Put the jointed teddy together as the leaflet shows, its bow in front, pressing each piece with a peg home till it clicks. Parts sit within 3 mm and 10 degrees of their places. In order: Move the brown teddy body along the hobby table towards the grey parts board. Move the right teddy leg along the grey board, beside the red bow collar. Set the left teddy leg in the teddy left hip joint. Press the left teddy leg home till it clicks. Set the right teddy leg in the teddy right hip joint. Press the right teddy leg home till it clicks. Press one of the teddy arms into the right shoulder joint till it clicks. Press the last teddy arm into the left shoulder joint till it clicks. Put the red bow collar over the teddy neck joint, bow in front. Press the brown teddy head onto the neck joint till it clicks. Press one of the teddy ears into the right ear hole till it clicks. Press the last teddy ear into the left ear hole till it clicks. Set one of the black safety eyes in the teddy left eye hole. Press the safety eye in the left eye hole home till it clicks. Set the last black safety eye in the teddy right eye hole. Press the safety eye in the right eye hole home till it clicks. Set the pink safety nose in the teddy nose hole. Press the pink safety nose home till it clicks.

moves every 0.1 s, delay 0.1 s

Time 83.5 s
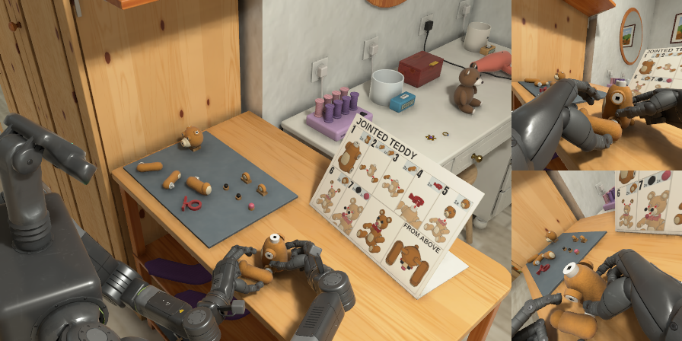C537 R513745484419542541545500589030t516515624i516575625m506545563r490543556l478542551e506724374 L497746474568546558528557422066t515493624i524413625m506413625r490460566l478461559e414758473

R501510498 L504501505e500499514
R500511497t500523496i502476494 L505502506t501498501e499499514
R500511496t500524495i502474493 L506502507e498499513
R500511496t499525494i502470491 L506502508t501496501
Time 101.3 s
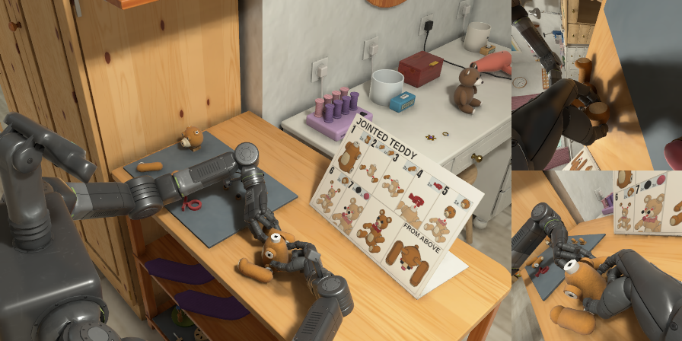C537 R513745483421541544547497588028t517519624i515578626m506545562r490543556l478542551e505726372 L509750507563571470544499590028t515475624i523432625m506432625r490457556l478458551e425727517

hold
hold
L502502501
hold
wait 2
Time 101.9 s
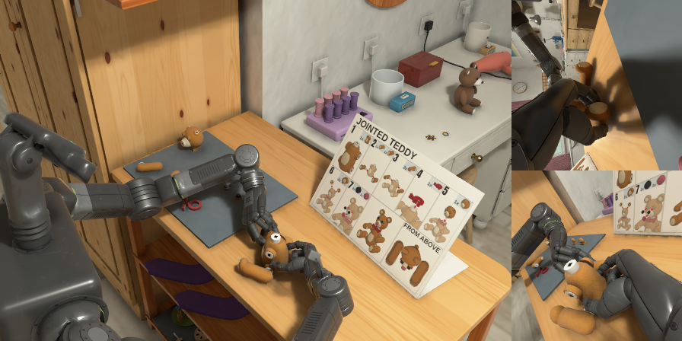C537 R513745483421541544547497588028t517519624i515578626m506545562r490543556l478542551e505726372 L508750506563571469546499589028t515475624i523432625m506432625r490457556l478458551e425727517

L502502502
hold
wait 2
L503503499499501501500
hold
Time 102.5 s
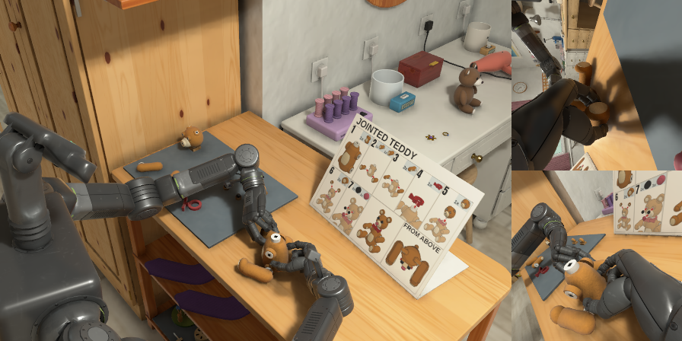C537 R513745483421541544547497588028t517519624i515578626m506545562r490543556l478542551e505726372 L508750506563571469546499589028t515475624i523432625m506432625r490457556l478458551e425727517

L502503497
L500503495
L500503495t500477493i499511497
L500502497
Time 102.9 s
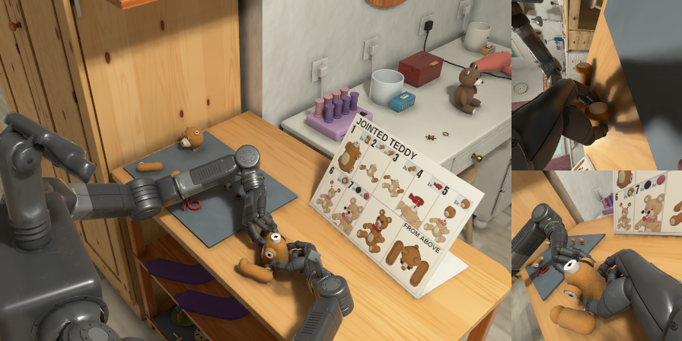C537 R513745483421541544547497588028t517519624i515578626m506545562r490543556l478542551e505726372 L508751505562571467547500589028t515475624i523432625m506432625r490457556l478458551e425728517

L501501497
L500501496
L500502496
L500502497
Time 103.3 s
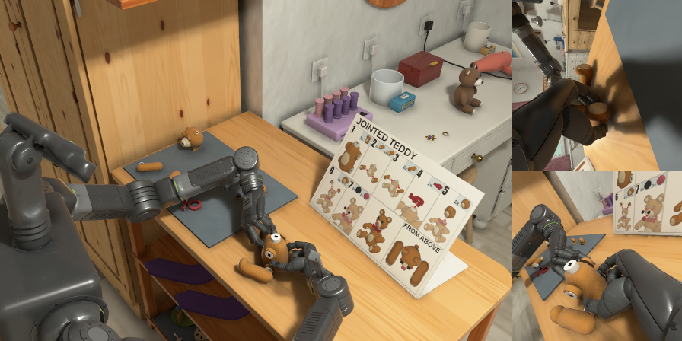C537 R513745483421541544547497588028t517519624i515578626m506545562r490543556l478542551e505726372 L507751503562571468546500589028t514475624i523432625m506432626r490457556l478458551e424729517

L501502498
hold
hold
Lt501483496i499508498m500509497
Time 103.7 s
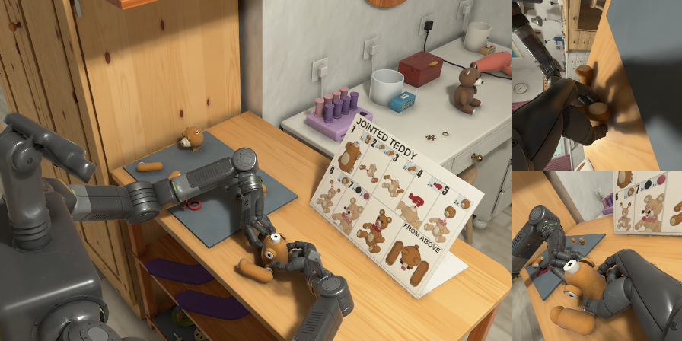C537 R513745483420541544547497588028t517519624i515578626m506545562r490543556l478542551e505726372 L507751502562571468546500589030t515477625i523432625m506432626r490457556l478458551e423729517

Lt500494499i500503499m500503499
Lt500501500i500499500m500499500
Lt500501500i500498500
Lt500501500i500498500m500498500
Lt500501500i500497500m500497500
Lt500504500i500494500m500494500r500501501l500501501
Lt500507499i500493500m500492500r500500503
Lr500501504l501502505
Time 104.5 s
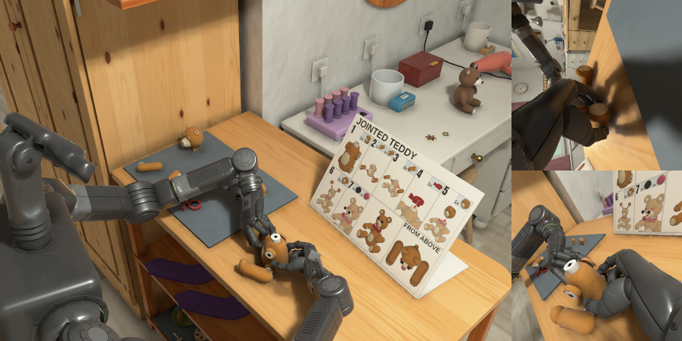C537 R513745483421541544547497588028t517519624i515578626m506545562r490543556l478542551e505726372 L507751502562571467547500589039t514480625i524426625m506427626r490457557l478459551e423729517

Lt500503500r501503505l501501504
Lr500502506l501501506
Lr500500503
L501500501t501499500r500499503l500501504
